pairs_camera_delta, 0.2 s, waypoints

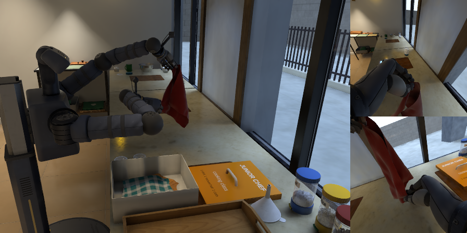R -92 -51 1475, 22 27 94, 96 8 -25, 0, tips 15 42 126, 22 52 126, 4 49 127, -13 47 122, -28 48 109. L 2 -278 1469, 61 62 50, 22 47 -85, 0, tips 15 -33 123, 22 -46 124, 4 -45 125, -13 -47 122, -28 -48 110. Base. Camera 707, 1 -94 -35

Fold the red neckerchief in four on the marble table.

R: position x=-9 y=-4 z=-14 rotation rx=-1.9 ry=-3.8 rz=-1.3 thumb thumb_x=+1 thumb_y=+20 thumb_z=-7 index index_x=-2 index_y=-13 index_z=-5 middle middle_x=+0 middle_y=-6 middle_z=-3 ring ring_x=+0 ring_y=+0 ring_z=+0 little little_x=+0 little_y=+0 little_z=+0 | L: position x=+1 y=+5 z=+5 rotation rx=-1.1 ry=+0.1 rz=+1.2 thumb thumb_x=+2 thumb_y=-10 thumb_z=-3 index index_x=-1 index_y=+7 index_z=-3 middle middle_x=+0 middle_y=+2 middle_z=-1 ring ring_x=+0 ring_y=+0 ring_z=+0 little little_x=+0 little_y=+0 little_z=+0 | base forward=+0 left=+0 turn_left=+0.0
